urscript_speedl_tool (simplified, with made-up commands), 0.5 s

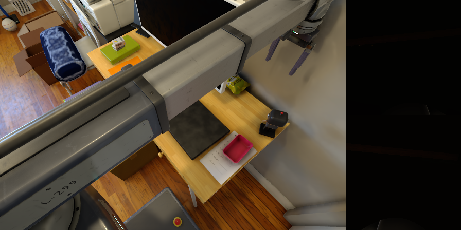R 540 465 195, 0 100 0, 61 0 -79, 80. L 332 465 464, 0 100 0, 61 0 -79, 80. Camera 717, -6 86 51, 100 7 0

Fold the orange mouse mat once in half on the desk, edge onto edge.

right: speedl(in_tool([-0.012, 0.000, -0.001, 0.00, 0.00, 0.00]), a=5)
right: rq_move(0)
left: speedl(in_tool([-0.082, 0.028, -0.001, 0.00, 0.00, 0.00]), a=5)
left: rq_move(128)
